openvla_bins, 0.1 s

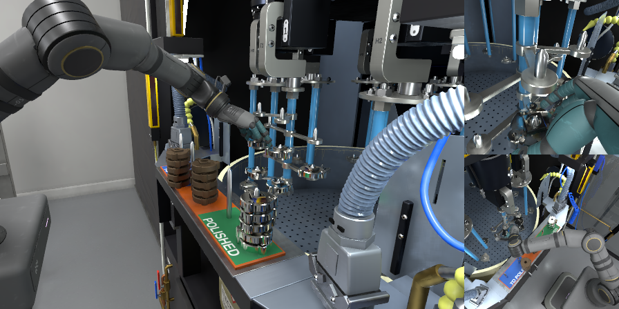R 63 -35 735, 46 65 60, 64 23 -74, 42, tips 13 2 105, 13 77 106, 5 36 62. Base. Camera 1163, 1 -96 -29

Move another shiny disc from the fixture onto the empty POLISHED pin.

128 128 128 128 128 128 119 128 132 128 128 125 128 128 128 128 128 128 128
